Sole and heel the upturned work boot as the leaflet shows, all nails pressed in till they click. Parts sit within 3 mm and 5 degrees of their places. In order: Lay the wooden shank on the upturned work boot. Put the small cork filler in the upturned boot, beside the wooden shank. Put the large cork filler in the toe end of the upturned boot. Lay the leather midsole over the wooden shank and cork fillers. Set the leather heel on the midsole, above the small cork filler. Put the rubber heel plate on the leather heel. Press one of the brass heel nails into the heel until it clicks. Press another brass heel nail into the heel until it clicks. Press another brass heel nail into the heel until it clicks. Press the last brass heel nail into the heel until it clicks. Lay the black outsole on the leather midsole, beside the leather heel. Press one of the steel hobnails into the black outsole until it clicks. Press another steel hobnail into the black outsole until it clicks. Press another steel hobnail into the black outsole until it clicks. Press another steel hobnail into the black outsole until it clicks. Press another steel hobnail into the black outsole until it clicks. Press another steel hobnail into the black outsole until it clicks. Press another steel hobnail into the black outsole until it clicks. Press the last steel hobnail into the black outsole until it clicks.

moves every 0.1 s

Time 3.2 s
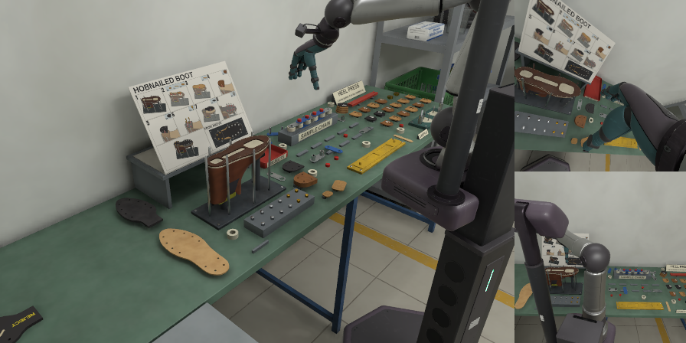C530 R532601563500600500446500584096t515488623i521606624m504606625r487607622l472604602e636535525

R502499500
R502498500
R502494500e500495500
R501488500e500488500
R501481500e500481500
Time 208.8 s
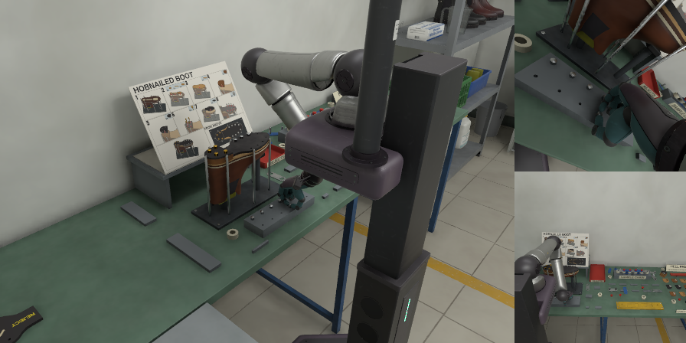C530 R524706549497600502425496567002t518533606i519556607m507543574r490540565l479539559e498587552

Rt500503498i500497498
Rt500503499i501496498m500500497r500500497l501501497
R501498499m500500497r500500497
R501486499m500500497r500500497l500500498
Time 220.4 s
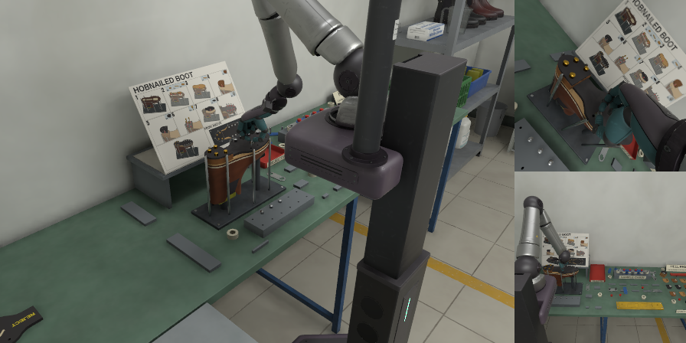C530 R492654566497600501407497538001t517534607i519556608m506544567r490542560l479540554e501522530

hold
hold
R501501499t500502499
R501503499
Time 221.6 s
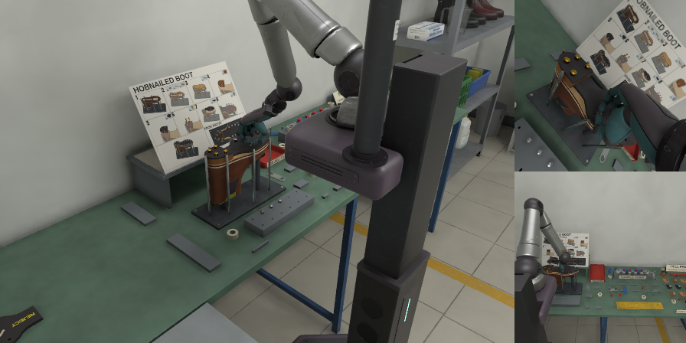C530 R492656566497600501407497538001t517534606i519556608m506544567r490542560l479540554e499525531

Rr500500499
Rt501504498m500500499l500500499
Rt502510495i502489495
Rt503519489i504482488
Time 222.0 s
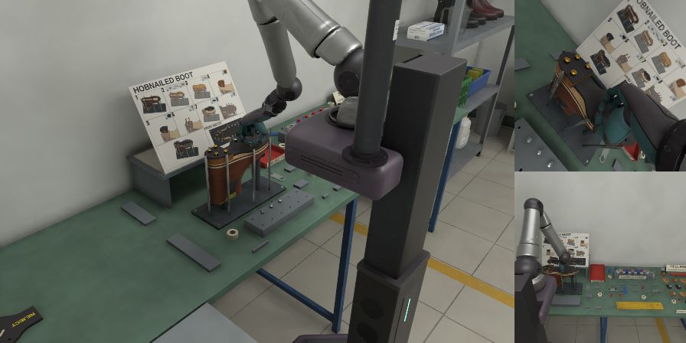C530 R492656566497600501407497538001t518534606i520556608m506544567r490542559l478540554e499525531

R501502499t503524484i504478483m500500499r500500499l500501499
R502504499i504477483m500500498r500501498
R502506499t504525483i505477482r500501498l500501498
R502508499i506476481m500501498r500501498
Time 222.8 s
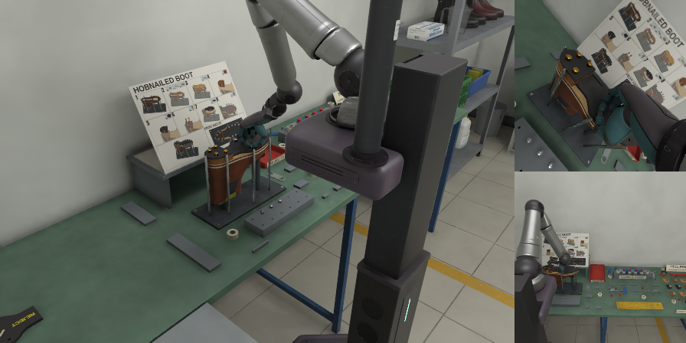C530 R492659566496600501407496538001t517534606i518557608m506545564r490543557l478542551e498528533

R503514498
hold
hold
hold
R502507499
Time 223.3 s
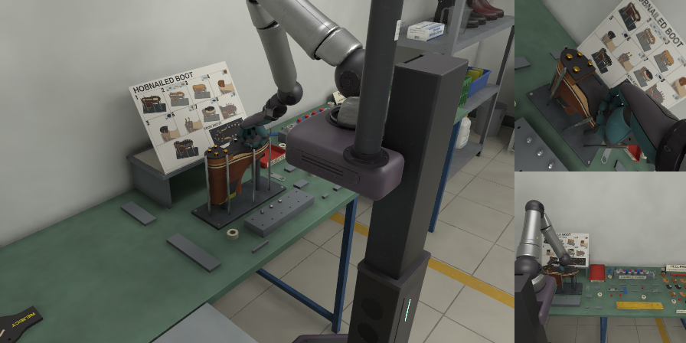C530 R492659566496600502407495538001t517535605i518558607m506545564r490543557l478542551e497528533

R501501500t503520489i504479488m500500499
R501499500t501507497i501492497
R501497499t500499500i500501500m500500501
R502487499t500497499i500504499m500500501
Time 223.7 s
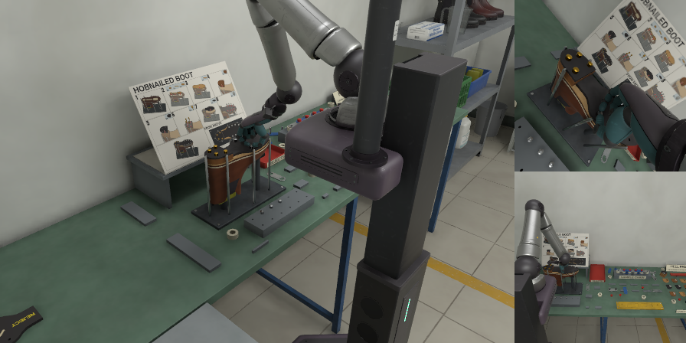C530 R492659566497600501407497538002t516534606i518557608m506545564r490543557l478542551e498527533

R503477497t500495501i499505500
R508478489501502500500t500497500i499505500m500499502r500499502l500500501
R514488477500503500500t501498500m500499505r500500503l501498503
R521504464500506500500i500502500m500499507r500498505l501497504e491504492
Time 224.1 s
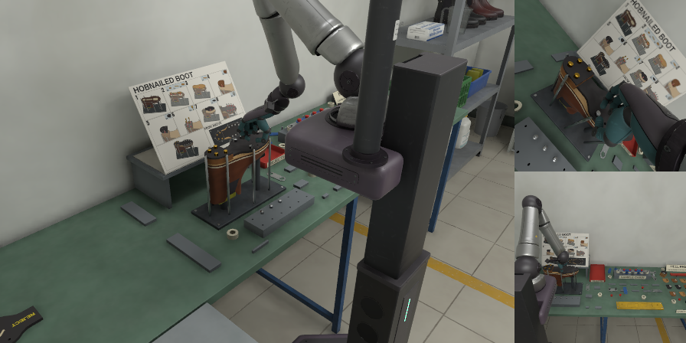C530 R494653561497600501408497540008t517530605i518563607m506544567r490542559l478540554e501521529

R526516454500508500500t501499501m500499507r500499504l501499505e481519497
R528527449500510500500r500500503l500500503e472536503
R527534450500510500500m500500503r500500502l500500503e469551509
R522545458500510500500r500500502e467566513
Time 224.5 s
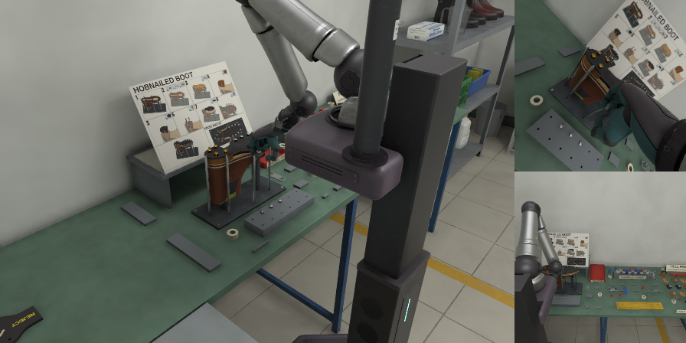C530 R503661545497600501413496549009t517530606i518564608m506543574r490541563l478539558e493530529

R515554468500510500500r500500502e470576514
R505562481500510500500r500500502l501500501e475577512
R497565491500511500500r500499501
R492566498500511500500r500499501
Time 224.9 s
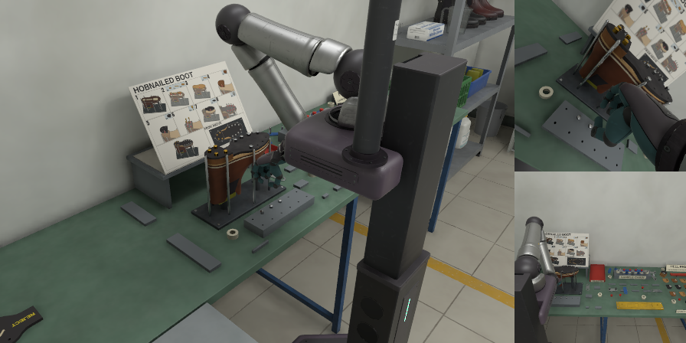C530 R504682539497600502420497559009t517530606i518564608m506543574r490541565l479539559e484555533

R491563501500510500500
R492552502500508500500
R494538501500506500500
R497521500
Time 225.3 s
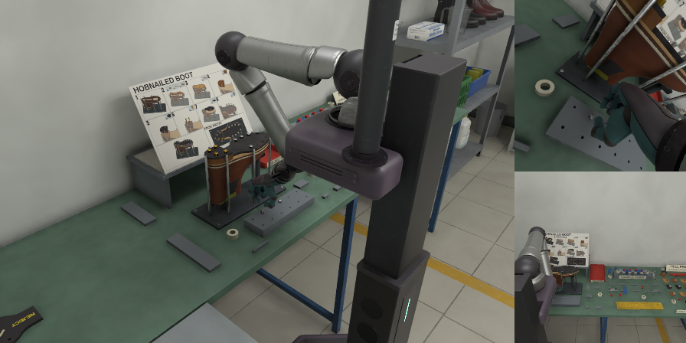C530 R501699540498600502425497566009t517530606i518564608m506543574r490540566l479539559e483572535

hold
hold
R501500501
hold
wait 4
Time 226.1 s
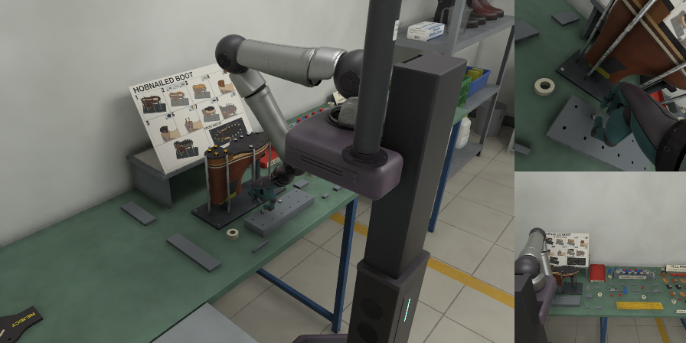C530 R501700540498600502426497567009t517530606i518564608m506543574r490540566l479539559e483574535

R501506500
R501512500
R501515500
R501513500t500505500i500495500
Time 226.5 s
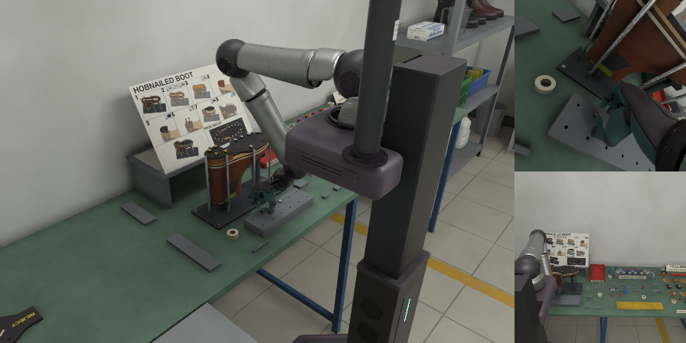C530 R501704540498600502426497567009t517530606i518564608m506543574r490540566l479539559e483577535

R501509500
Ri500495500
Rt500502500i501495500
Rt500496500i501495500
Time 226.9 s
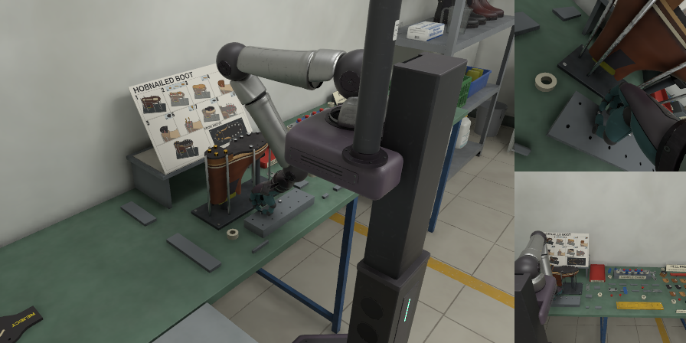C530 R501705540498600502426497567001t518534606i519558608m506543574r490540566l479539559e483579535

Rt500497500i500499500
R501501500t500501499i500499499m500500499
Rt500504498i500498498m500500497r500500497l500500497
Ri500497498
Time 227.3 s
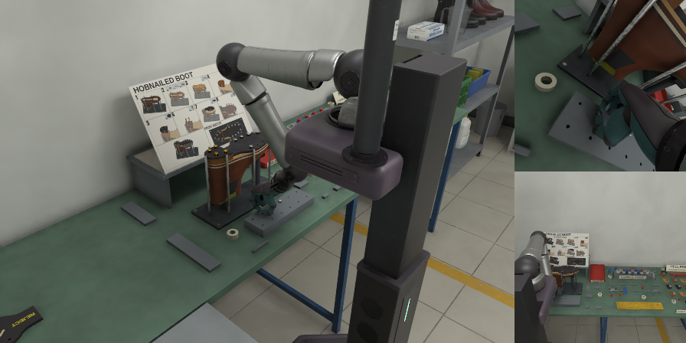C530 R501705540498600502426497567001t517534606i519557607m506544572r490540564l479539558e483579535

Rt501503499i501496498m500500497r500500497
R501498500m500500497r500500497l501501498
R501486500m500500497l501501498
R501471500t500503499m500500497r500500497l500501498
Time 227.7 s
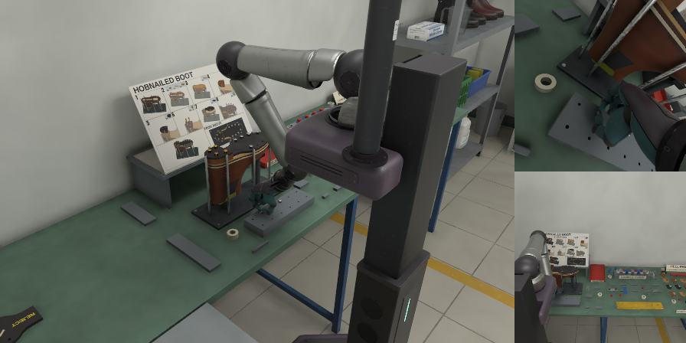C530 R501703540498600502426497567001t518534606i519557607m507544568r490540561l479540555e483579535

R502453501t499502499i500497499m500500497l500500498
R503440503t499501499i500498499r500501499l500501499e501441493
R507434508m500501500e507432495
R510432512t500501499m500500501l500500501
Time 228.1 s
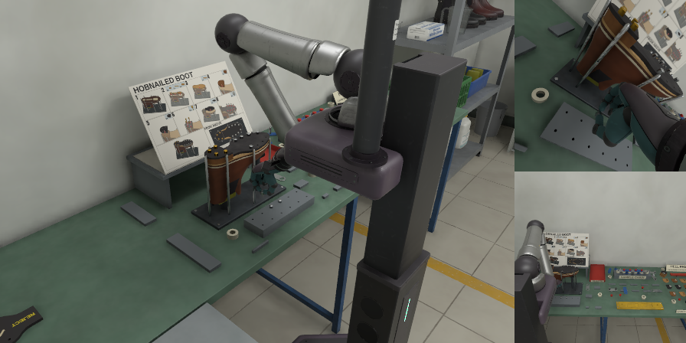C530 R502684542498600502426497567001t517534606i519557608m507544566r490541559l479541554e483561534

R513433517r499500501
R514433519i500497499m500500501
R515434521
R514437522
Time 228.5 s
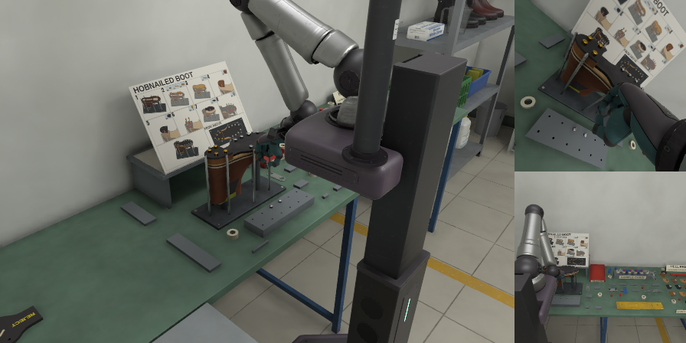C530 R506662548498600502426497567001t517534606i518557608m507544567r490541560l478540554e493535533

R511452527
R506468530
R501484531e519480498
R496494530e510492501
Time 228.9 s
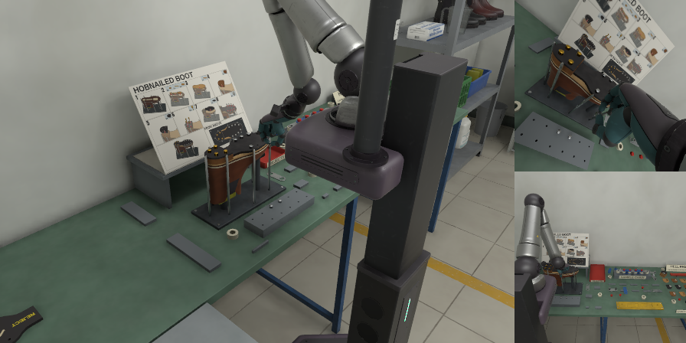C530 R507652558498600502426497567001t517534606i518557608m507544567r490541560l478540554e505518531

R487501534
R478506539
R475507536
R478507527
